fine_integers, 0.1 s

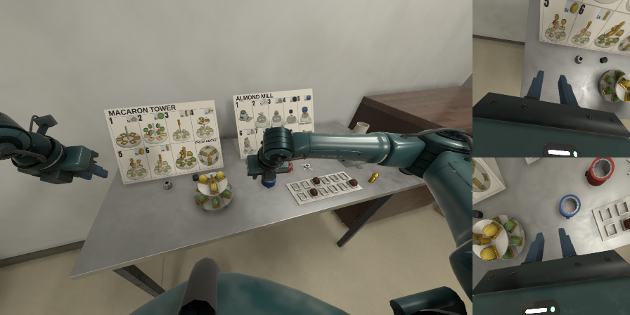R 468 -157 120, 43 -4 -90, -7 -100 1, 30. L 477 317 195, 47 -1 -88, 0 -100 1, 30. Base. Camera 113 -14 504, 76 -13 -63, -17 -99 0
46779,-15740,11958,30417,-973,6864,2988,47726,31658,19476,30412,12,7600,2967,0,0,0

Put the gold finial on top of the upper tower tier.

46821,-21479,11459,30178,-1885,6870,3907,47723,31661,19441,30424,15,7597,2967,-3,-2,0
